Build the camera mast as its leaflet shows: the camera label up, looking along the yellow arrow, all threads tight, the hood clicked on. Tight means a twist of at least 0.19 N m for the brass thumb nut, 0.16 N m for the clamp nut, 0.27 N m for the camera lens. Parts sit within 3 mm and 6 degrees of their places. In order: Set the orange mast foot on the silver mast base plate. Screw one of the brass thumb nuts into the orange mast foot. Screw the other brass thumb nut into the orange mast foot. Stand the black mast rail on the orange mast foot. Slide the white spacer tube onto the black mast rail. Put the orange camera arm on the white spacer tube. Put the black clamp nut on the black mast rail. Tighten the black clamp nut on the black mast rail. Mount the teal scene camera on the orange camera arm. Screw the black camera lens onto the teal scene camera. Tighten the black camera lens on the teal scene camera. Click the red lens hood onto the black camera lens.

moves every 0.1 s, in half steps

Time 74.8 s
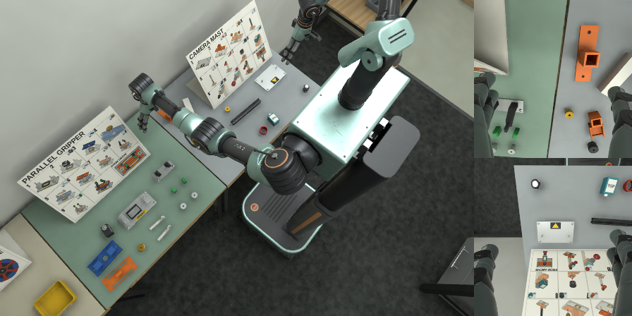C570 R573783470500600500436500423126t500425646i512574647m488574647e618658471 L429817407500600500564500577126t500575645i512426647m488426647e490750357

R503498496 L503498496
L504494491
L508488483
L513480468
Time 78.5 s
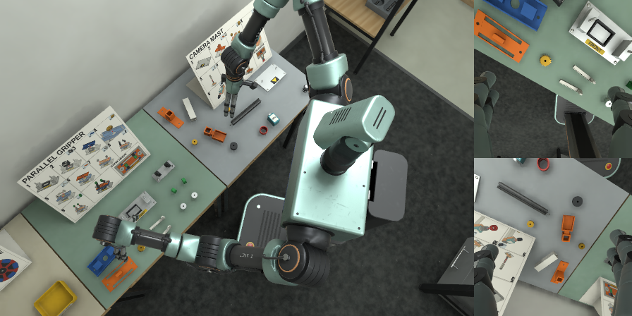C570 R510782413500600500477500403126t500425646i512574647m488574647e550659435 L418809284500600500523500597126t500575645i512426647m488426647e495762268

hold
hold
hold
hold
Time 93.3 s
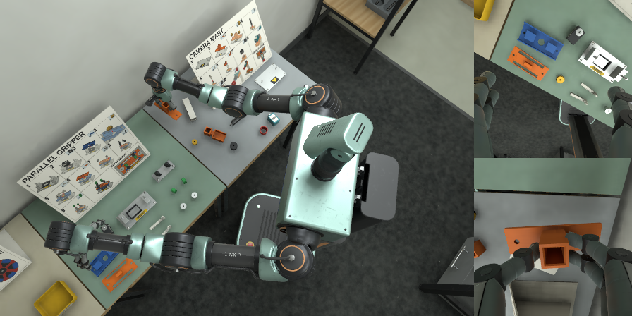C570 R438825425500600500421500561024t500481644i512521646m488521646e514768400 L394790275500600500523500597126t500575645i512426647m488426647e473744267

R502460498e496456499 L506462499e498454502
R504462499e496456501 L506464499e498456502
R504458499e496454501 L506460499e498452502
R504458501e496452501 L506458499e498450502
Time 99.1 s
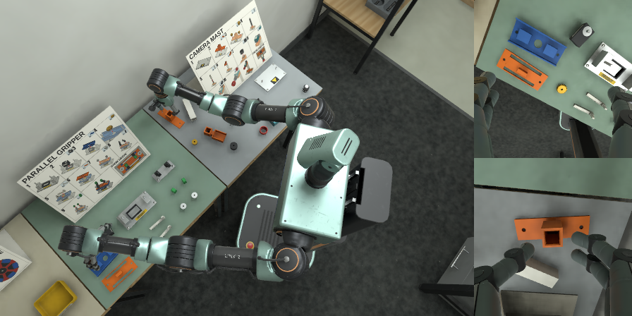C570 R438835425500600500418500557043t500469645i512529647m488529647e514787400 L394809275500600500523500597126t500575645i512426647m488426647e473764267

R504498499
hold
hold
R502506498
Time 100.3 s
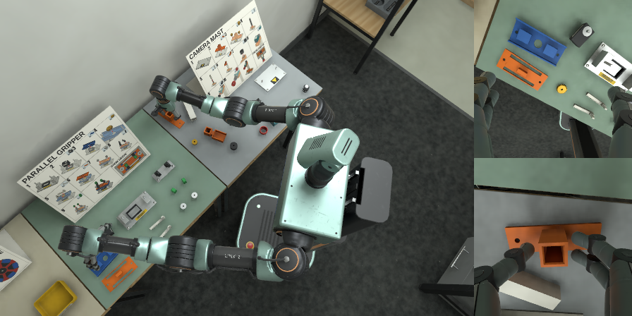C570 R438846424500600500418500557043t500469645i512529647m488529647e515789399 L394809275500600500523500597126t500575645i512426647m488426647e473764267

hold
Rt500504500i500495500m500495500
Rt500505500
Rt500505500i500494500m500494500
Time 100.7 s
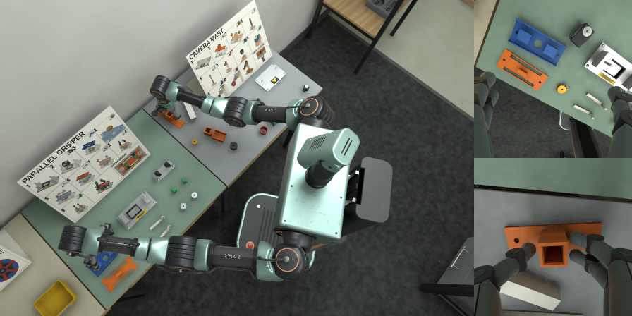C570 R438846424500600500418500557037t500472645i512526647m488526647e515789400 L394809275500600500523500597126t500575645i512426647m488426647e473763267

Rt500505500i500494500m500494500
Rt500505500i500494500m500494500
Rt500505500i500494500m500494500
Rt500499500i500499500m500498500
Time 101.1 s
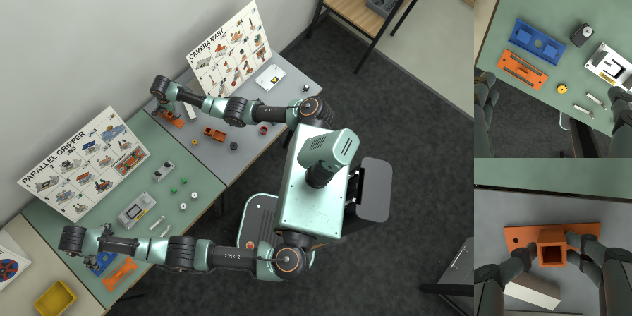C570 R438846424500600500418500557028t500476646i512521647m488521647e515789400 L394809275500600500523500597126t500575645i512426647m488426647e473763267

Rt500511496i500492497m500492497
R502498498t500522491i500483494m500484494
Rt500530485i500477490m500477490
Rt500529486
hold
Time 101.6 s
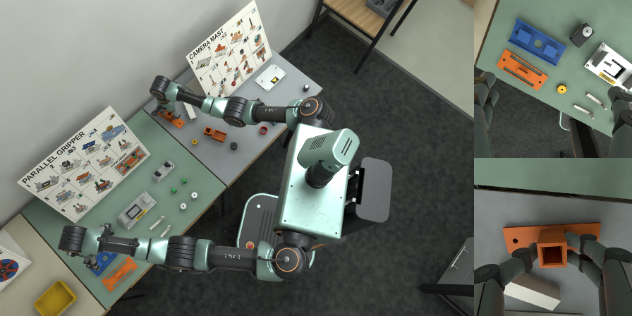C570 R438846424500600500418500557024t500479645i512520646m488519646e515789400 L394809275500600500523500597126t500575645i512426647m488426647e473763267

Ri500477491
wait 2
R504494499 L504496499
R504488499e496482501 L504488499e498480502
R502478498e494470501 L506478499e498470502
R502468498e494460501 L506468499e498462502
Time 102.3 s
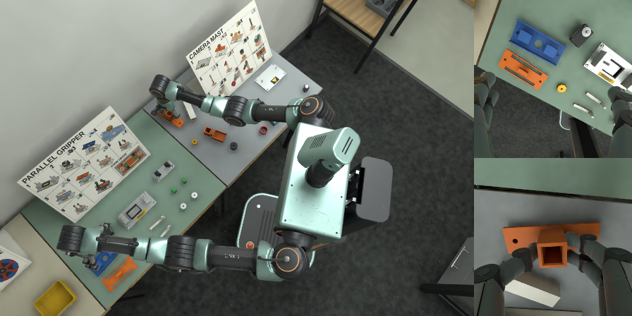C570 R438844424500600500418500557024t500479645i512520646m488519646e515786399 L394807275500600500523500597126t500575645i512426647m488426647e473761267

R504458499e496454501 L506460499e498454502
R504448499e496450501 L506450499e498446502
R504444499e496448501 L506444499e498442502
R504444499e494448501 L504444499e498442502
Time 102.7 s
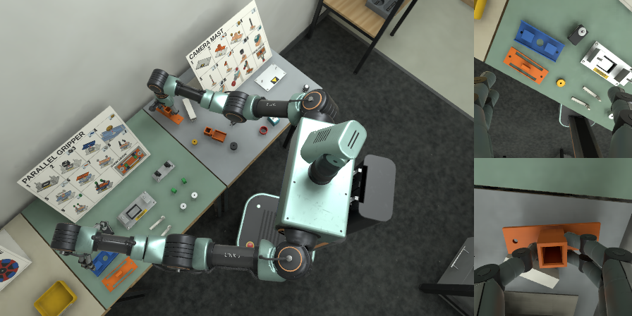C570 R438834424500600500418500557024t500479645i512520646m488519646e515777399 L394797275500600500523500597126t500575645i512426647m488426647e473752267

R504450501e494448501 L504450499e498444502
R504454501e494450501 L506454499e498448502
R502458498e494450501 L506458499e498450502
R502458498e494450501 L504458499e498450502
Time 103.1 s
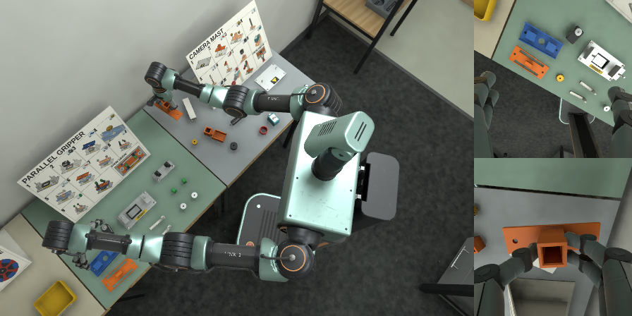C570 R438824424500600500418500557024t500479645i512520646m488519646e515768400 L394787275500600500523500597126t500575645i512426647m488426647e473742267

R502454498e494450501 L504456499e498448502
R504454499e494452501 L506454499e498448502
R504454499e496452501 L506456499e498450502
R504456499e494450501 L506458499e498450502
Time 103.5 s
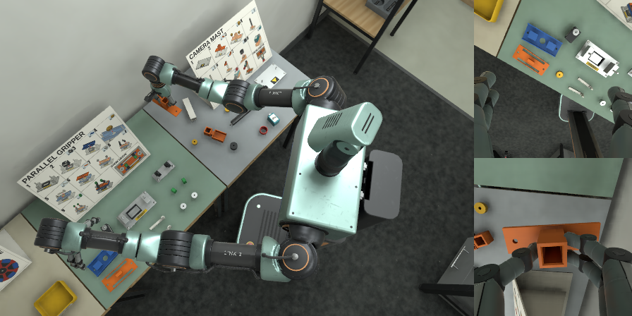C570 R438814424500600500418500557024t500479645i512520646m488519646e515758400 L394777275500600500523500597126t500575645i512426647m488426647e473732267

R504458499e494450501 L506458499e498450502
R504454499e494448501 L506454499e498446502
R504454499e494448501 L504452499e498446502
R504454499e494448501 L506454499e498446502
